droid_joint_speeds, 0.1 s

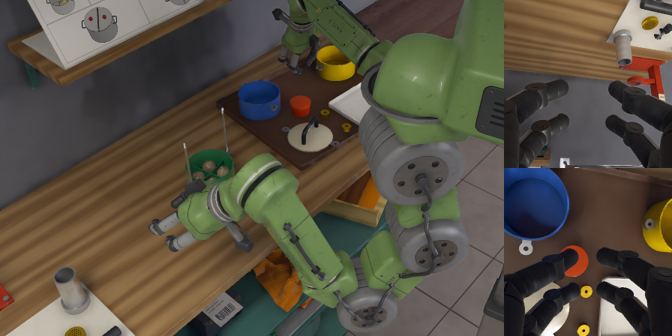R joints 11 -5 79 41 126 120 -135, 582 -359 166, 23 -29 -93, -21 -95 24, 15, tips 18 -16 147, 18 16 146, -18 16 147, -18 -15 147. L joints 39 -15 33 139 150 147 16, 421 321 277, 75 1 -67, -2 100 0, 35, tips 18 26 147, 18 -26 146, -18 -26 146, -18 26 146. Torso joints 740. Base. Camera -103 784 997, 45 -59 -67, -83 -56 -6

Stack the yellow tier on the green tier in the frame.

[0.40, -0.03, -0.32, 0.30, 0.26, -0.49, 0.51, 0.88, 0.000, 0.000, 0.000, 0.000, 0.000, 0.000, 0.000, 0.000, 0.000, 0.000, 0.000, 0.000, 0.00, 0.00, 0.00, 0.00, 0.00, 0.00, 0.00, 0.71, 0.000, 0.000, 0.000, 0.000, 0.000, 0.000, 0.000, 0.000, 0.000, 0.000, 0.000, 0.000, 0.000, 0.000, 0.000, 0.00]
